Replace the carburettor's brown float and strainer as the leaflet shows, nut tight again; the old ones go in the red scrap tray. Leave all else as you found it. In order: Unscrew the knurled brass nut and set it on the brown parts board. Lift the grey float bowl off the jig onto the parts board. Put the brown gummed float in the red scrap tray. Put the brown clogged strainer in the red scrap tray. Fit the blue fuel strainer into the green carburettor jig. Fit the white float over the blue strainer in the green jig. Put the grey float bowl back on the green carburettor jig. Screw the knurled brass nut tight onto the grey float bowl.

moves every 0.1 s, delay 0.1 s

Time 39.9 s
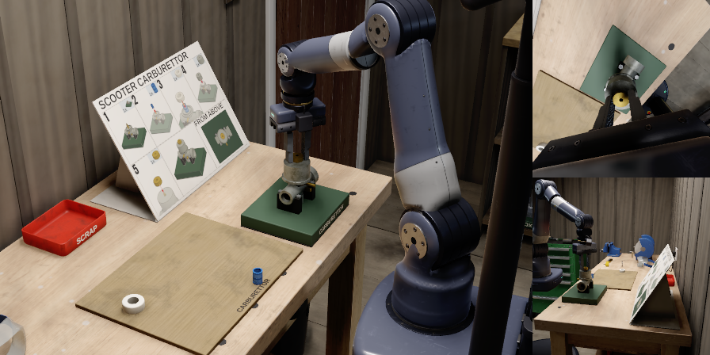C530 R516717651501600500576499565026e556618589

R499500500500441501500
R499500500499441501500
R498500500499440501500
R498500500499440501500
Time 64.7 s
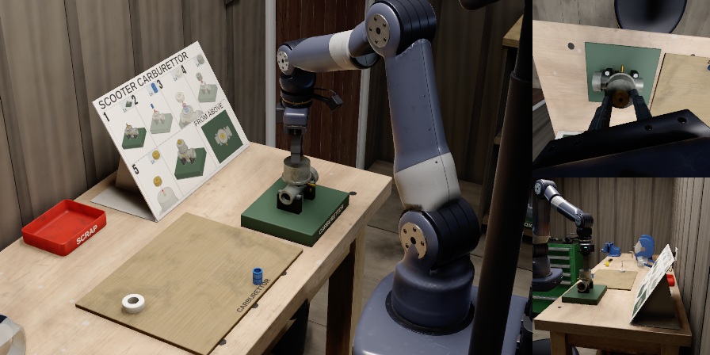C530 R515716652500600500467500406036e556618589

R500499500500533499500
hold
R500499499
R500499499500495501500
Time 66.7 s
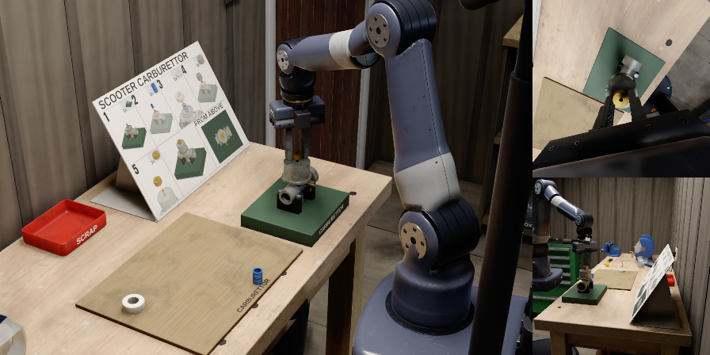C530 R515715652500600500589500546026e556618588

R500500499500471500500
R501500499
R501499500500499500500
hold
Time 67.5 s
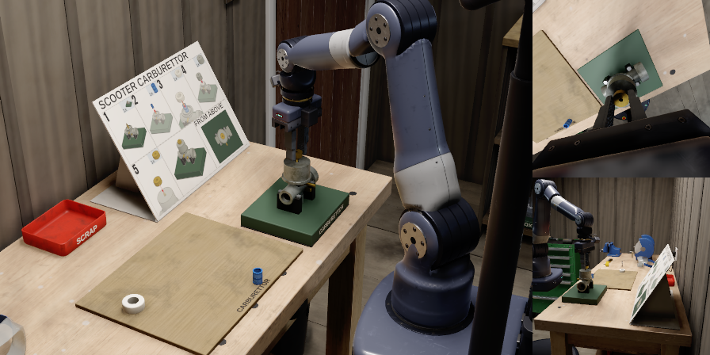C530 R515713652500600500567500574026e557617587

R480495492500498500500
R468507486500498500500
R460517482501497500500
R457526480501496500500
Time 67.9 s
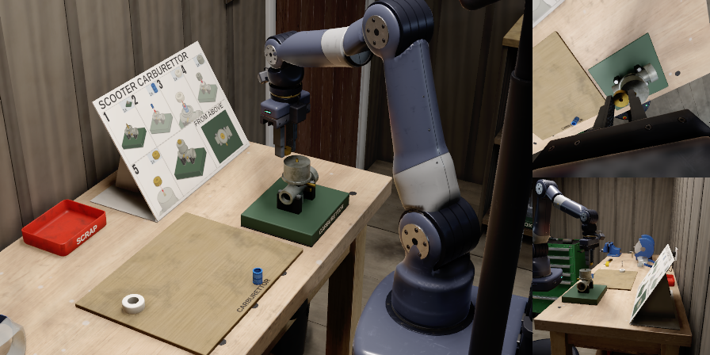C530 R502714646501600501565499576026e551619588

R457533479500496500500
R458537479499496501500
R460537480499496501500
R463536481500496501500
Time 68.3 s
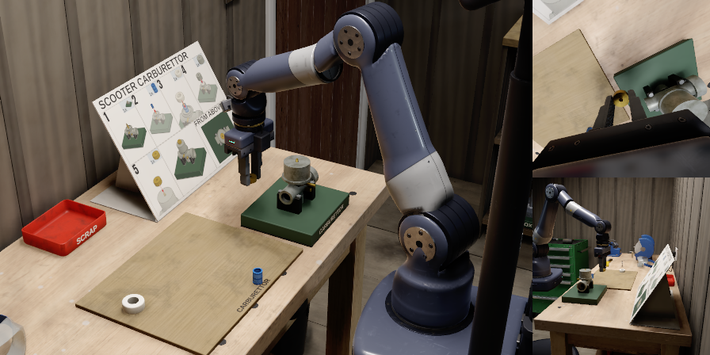C530 R486728638501600500560499580026e537625591

R466533483500497501500
R473529486500498501500
R481524490
R491519495
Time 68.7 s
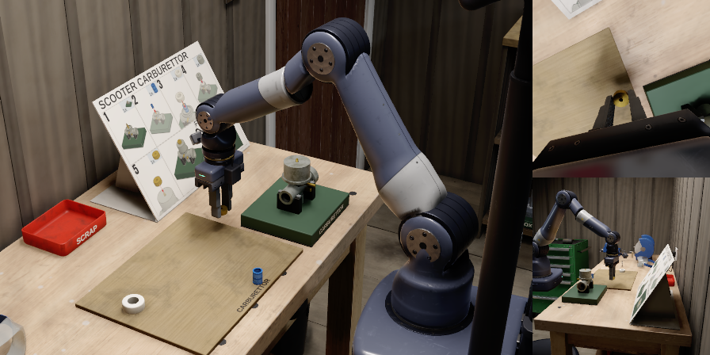C530 R472742632501600500557500582026e526632593

R497515498
R500512499500499500500
R501509500500499500510
hold
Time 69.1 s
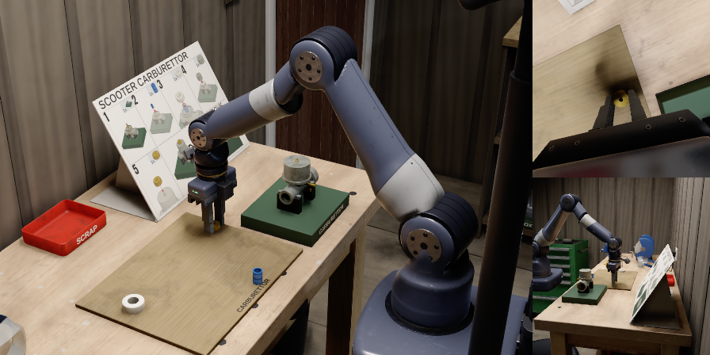C530 R470748631500600500556500583027e524635594

hold
hold
hold
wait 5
R502491499
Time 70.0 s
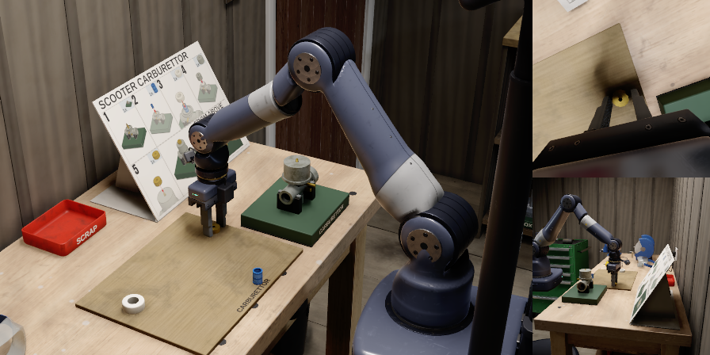C530 R471749631500600500556500583036e524635594

R503482500500500500506
R507474503500501500500
R512468506500503500512
R523463511501505499500
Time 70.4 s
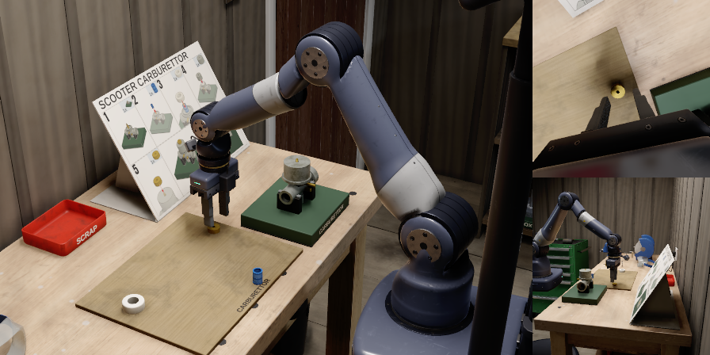C530 R473739632500600500558500581049e529630592

R532460517502507499508
R537459520502510499500
R539460520501512498507
R542463520501513499500
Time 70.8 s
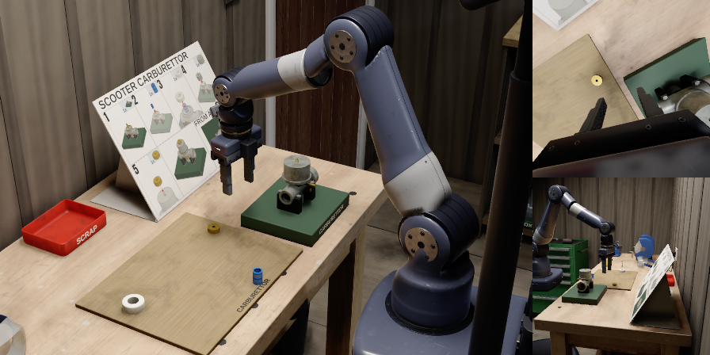C530 R490719641502600502571497571064e542622589

R543468520500513500507
R543477519499512500500
R542485517499510501505
R536494514499508501500
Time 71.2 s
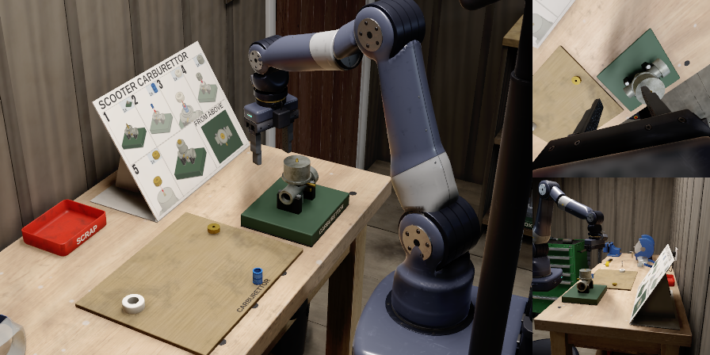C530 R506711648501600501581498559076e553618587

R529500510499506501503
R519504507
R510506504500502500500
R504505501
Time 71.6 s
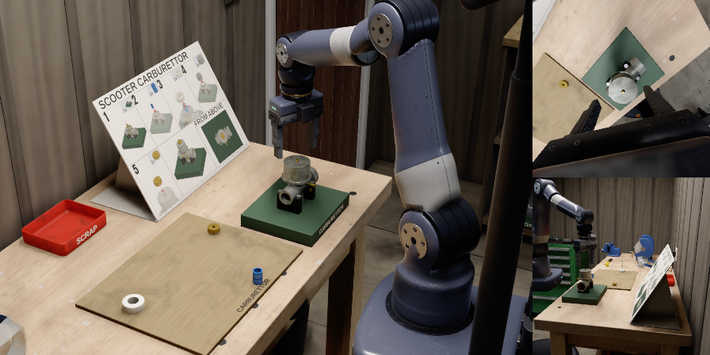C530 R515712652500600500584500554079e557617587

hold
hold
hold
hold
R500506500
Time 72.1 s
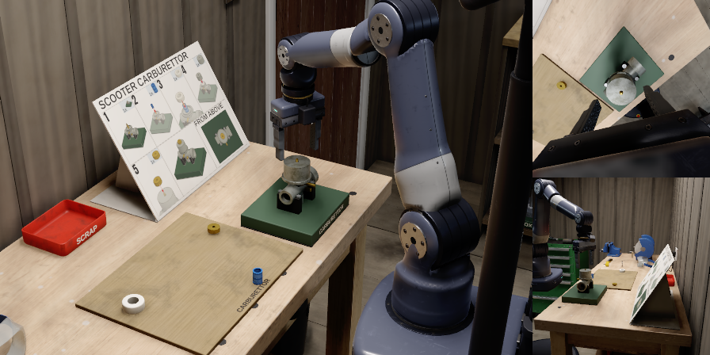C530 R516713652500600500584500554079e557617587

R500512500
R501517500
R501518499
R501515500
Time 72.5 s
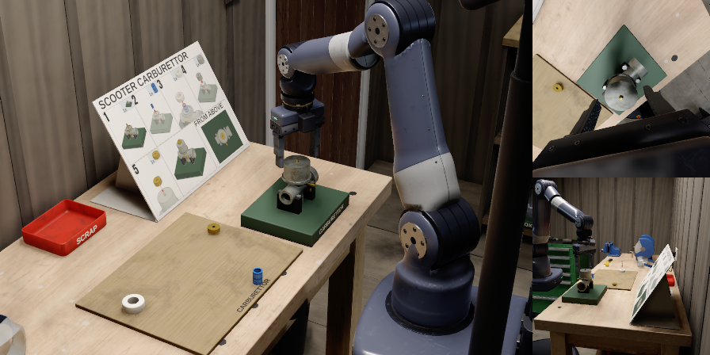C530 R516719652500600500584500554079e555618590

R500510500
R501505499
hold
hold
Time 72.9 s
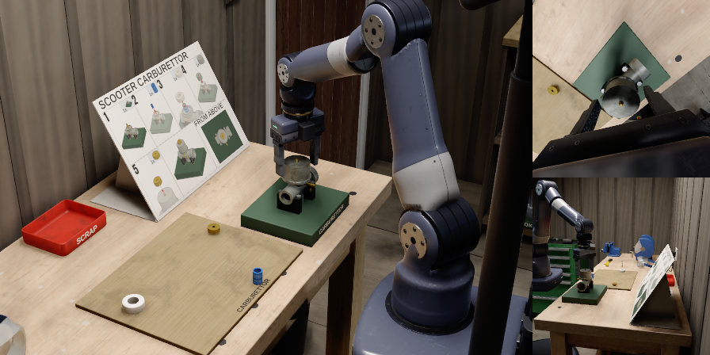C530 R516722651500600500584500554079e554619591

R500499500500500500476
hold
hold
hold
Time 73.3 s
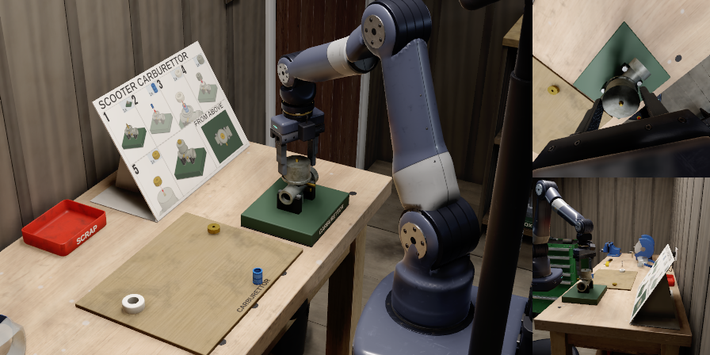C530 R516722651500600500584500554059e554619591

hold
hold
R500500500500500500495
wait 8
R500493500
R500485500
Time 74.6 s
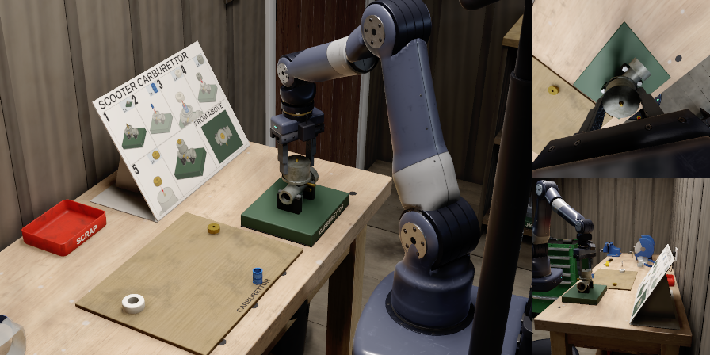C530 R516720652500600500584500554058e555619591

R501479499
R501477499
R500477498
R498480495500499500500
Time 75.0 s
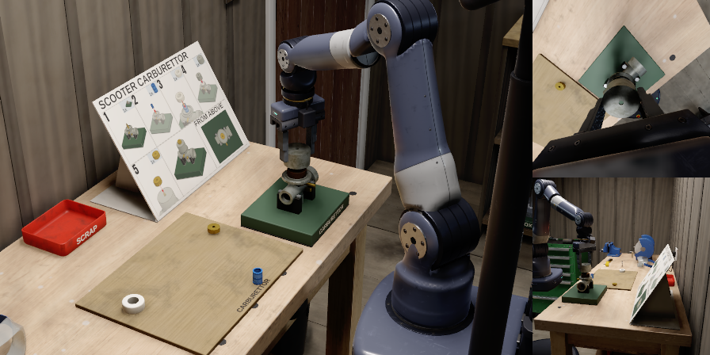C530 R516712651500600500584500554058e557617587

R493487483500496500500
R487497470499493499500
R481512460499491499500
R479526457500489500500
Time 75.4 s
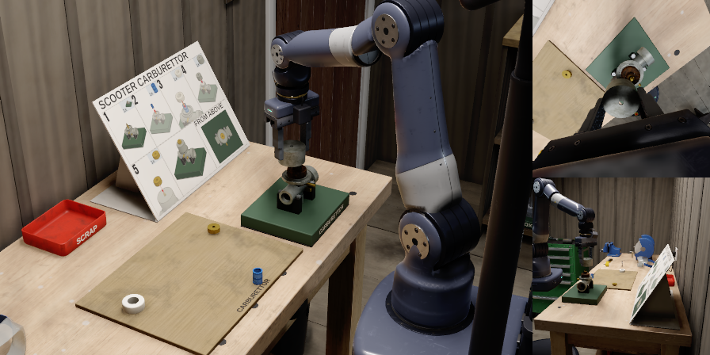C530 R509713637501600500578499563058e557615581

R479536460500488501500
R480541464499487501500
R482542468499488501500
R483541470500489501500
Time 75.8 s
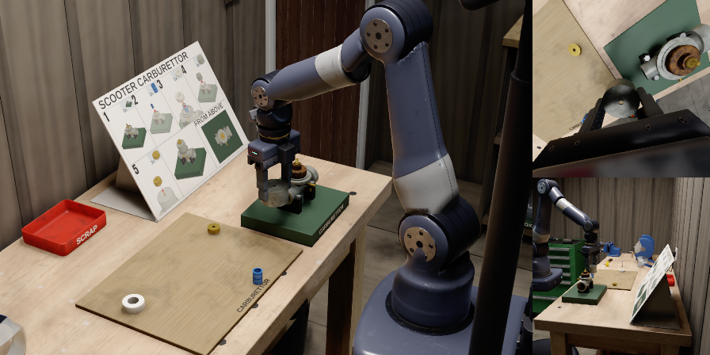C530 R500731622501600500565500576058e550617580

R487535477500492501500
R492529483500494501500
R496522491
R499517496
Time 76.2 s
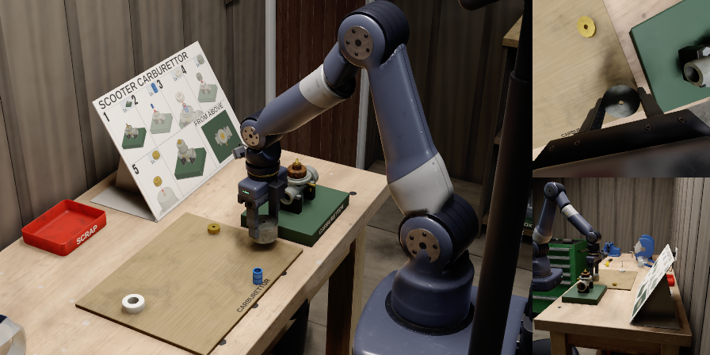C530 R497742616500600500559500581058e543620583

R500512500
R501510500500500500511
R501505500
hold
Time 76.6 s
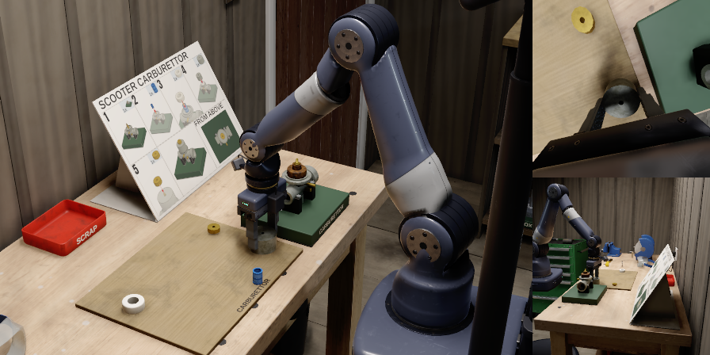C530 R497746616500600500559500581067e540622584

hold
hold
hold
R500491500
R501482500
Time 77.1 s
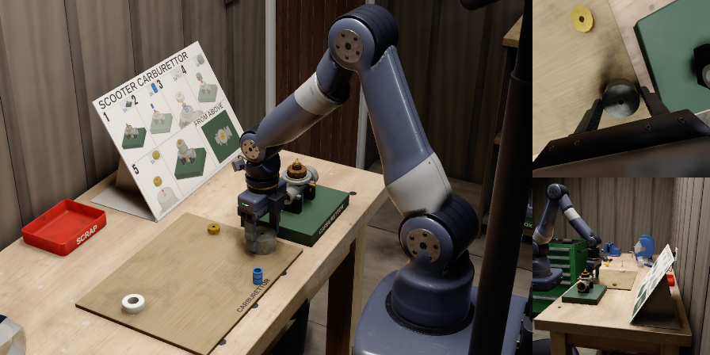C530 R497745616500600500559500581069e541621584

R502473503500501500500
R505467507500502500500
R511461518500506499500
R519459528501510498497
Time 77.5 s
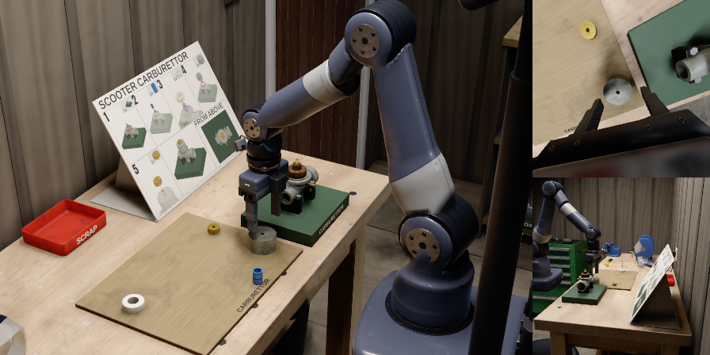C530 R499731620500600500563500578069e549617580

R524459536501513498500
R527462540501515499500
R525470543500515500500
R521478543500513500497
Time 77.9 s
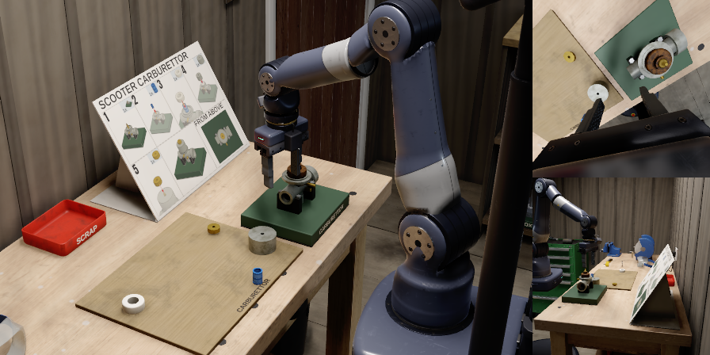C530 R510715636501600501577499563066e557615580

R517487538500509500500
R513494532500506501500
R508501522500504501500
R504505512
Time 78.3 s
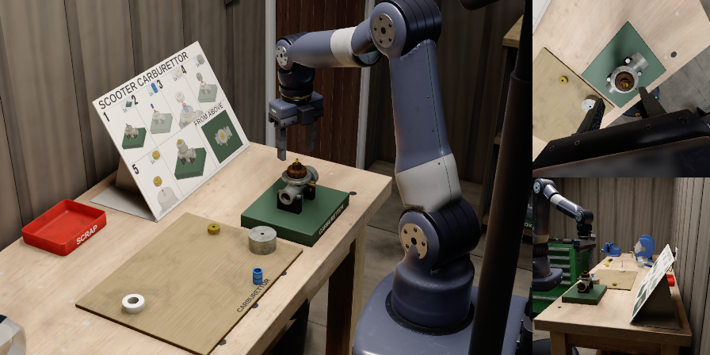C530 R516712651500600500584500554063e557617586

R501504504500501500500
R500501501
hold
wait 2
R501507500
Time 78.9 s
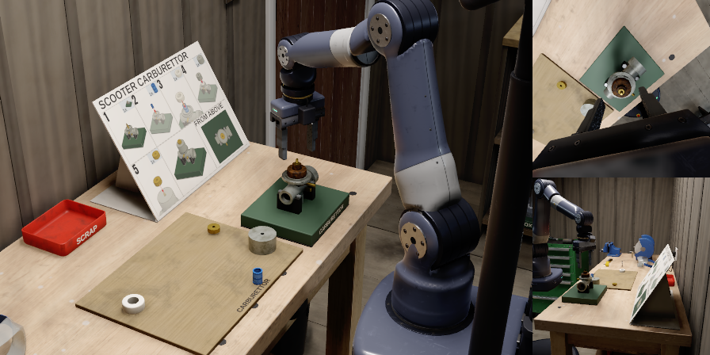C530 R516713652500600500584500554063e557617588

R501515500
R500520500
R500521500
R500518500
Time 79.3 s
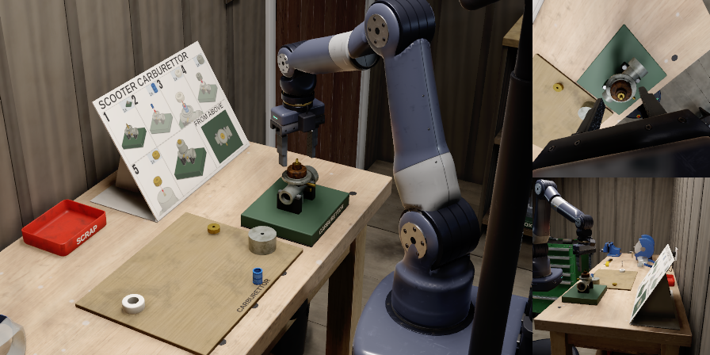C530 R516720652500600500584500554063e555619591

R501513500
R501507499
hold
hold
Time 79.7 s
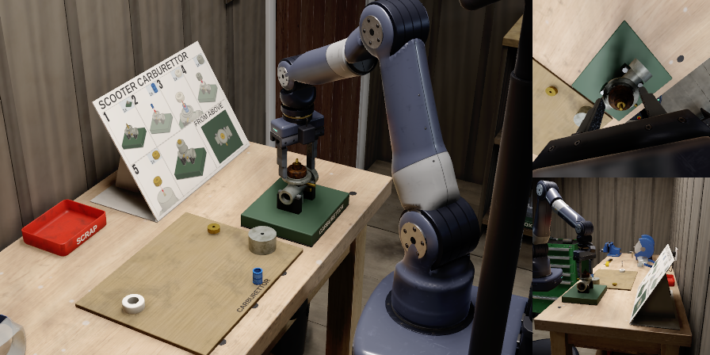C530 R516725652500600500584500554063e554620592

R500499500500500500475
hold
hold
hold
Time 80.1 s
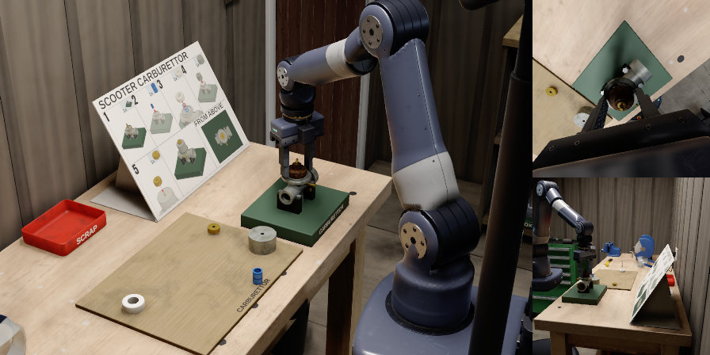C530 R516724652500600500584500554043e554620592

hold
hold
R501499499501500500495
hold
hold
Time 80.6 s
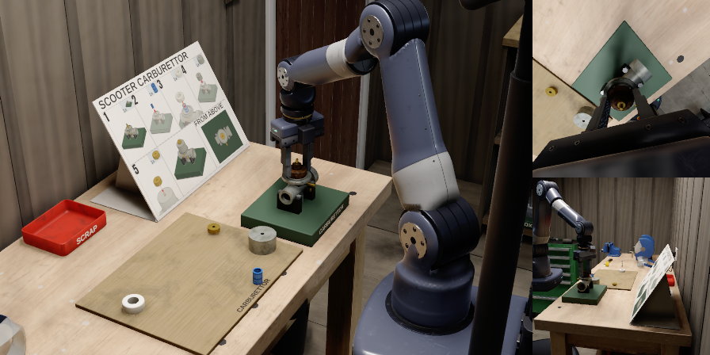C530 R516724651500600500584500554042e554619592

R500500500
hold
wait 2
R501492500
R501484500
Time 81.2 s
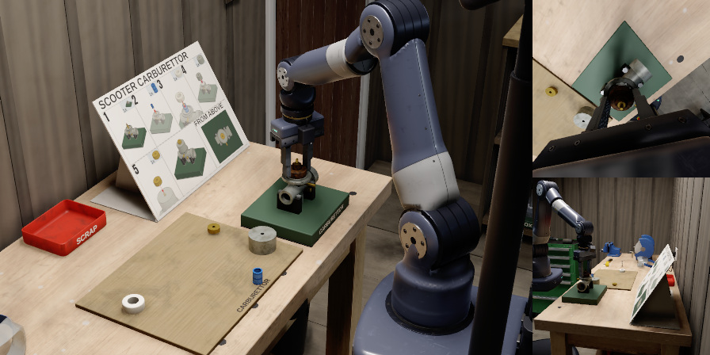C530 R516722652500600500584500554042e554619591

R500479500
R500479499
R498479499
R494481499500499501500
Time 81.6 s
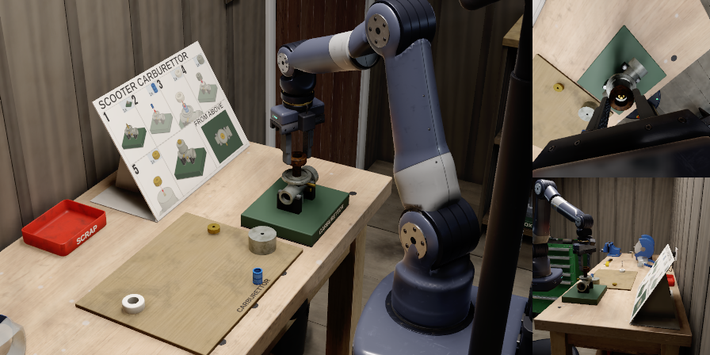C530 R515714652500600501584500554042e556617588

R481488497500497502500
R466496495501495504500
R452504492503493505500
R444507491504491506500
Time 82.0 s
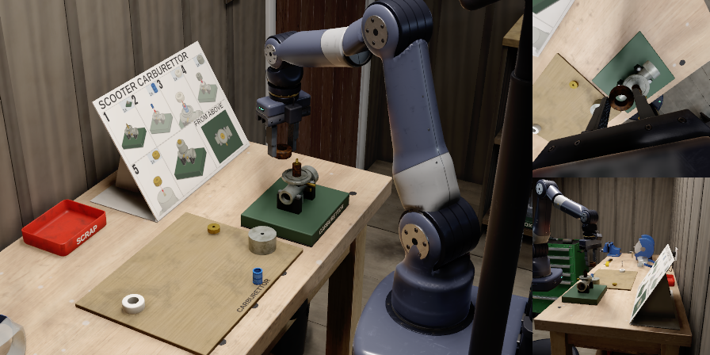C530 R502712650495600502580502560042e552618588

R441509490503491506500
R441510490503491506500
R441511489504491505500
R441512489504491505500
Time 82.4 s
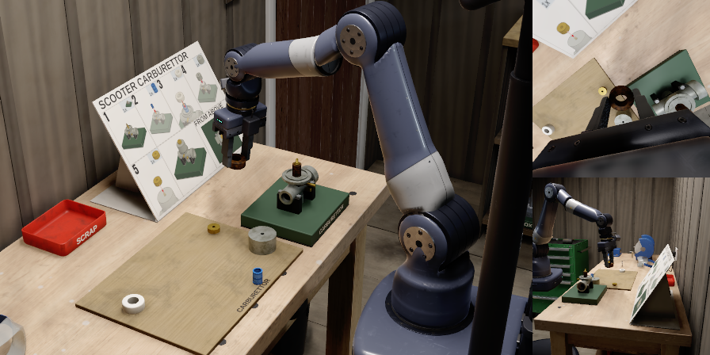C530 R476716645488599506571504570042e540623590

R442512489504492505500
R441513489504492505500
R441513490505491506500
R441512490504491506500
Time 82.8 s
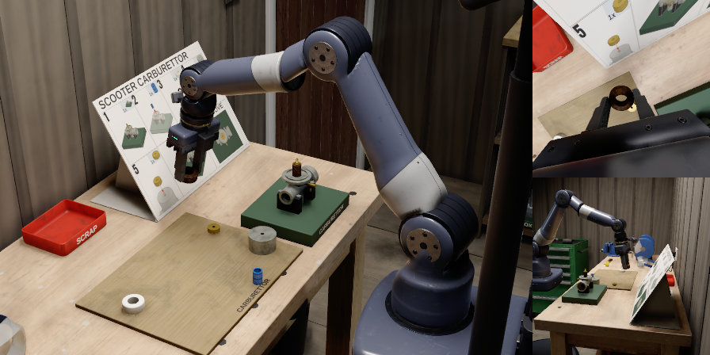C530 R450722640480597510561504579042e527632591

R440511491504491505500
R440512491505491505500
R441512492505492506500
R441512492505492506500
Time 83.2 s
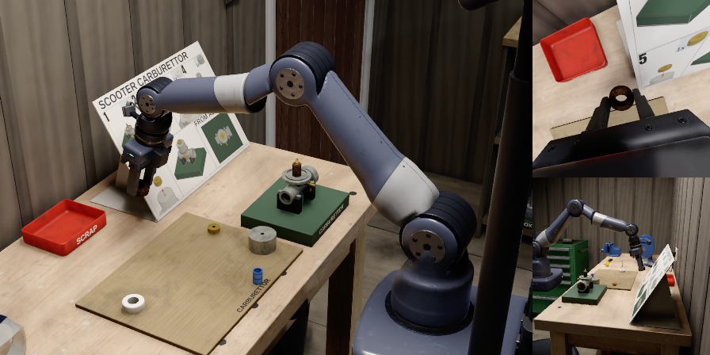C530 R424727636472595513550503586042e512645591

R444512494505492506500
R450512495504493506500
R459511496503494505500
R468510497503495504500
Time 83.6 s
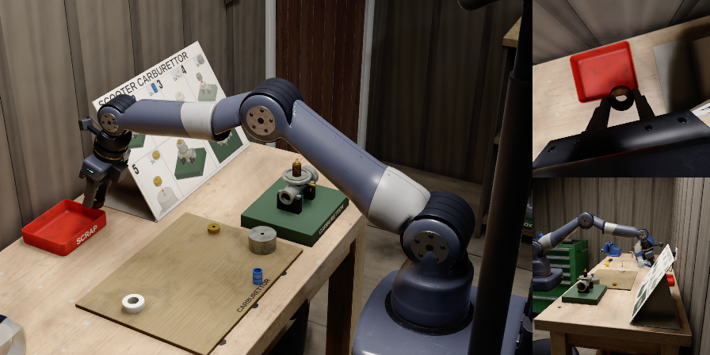C530 R400734633463592515540501592042e499663591

R479508499503497503500
R489507500
R496504500500500502500
hold
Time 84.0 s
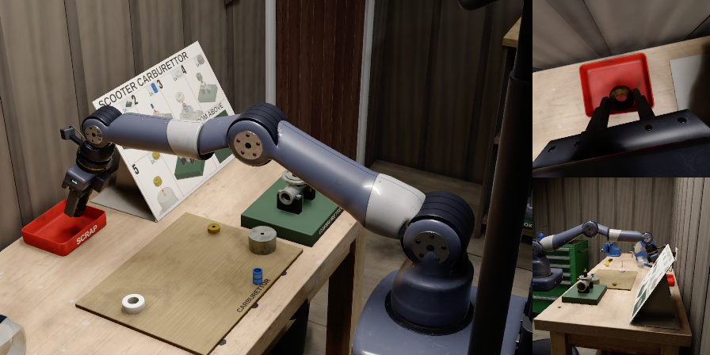C530 R395736633460590516538500592042e496670591

hold
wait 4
R501498501
hold
R502499500
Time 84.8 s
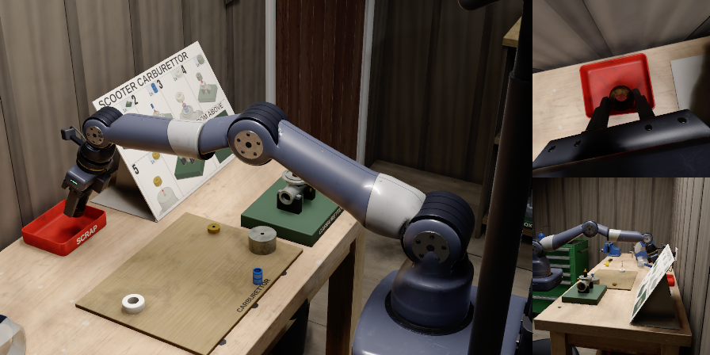C530 R395736633460590516538500592042e496670592

hold
R501500500
R501505500
R501511500
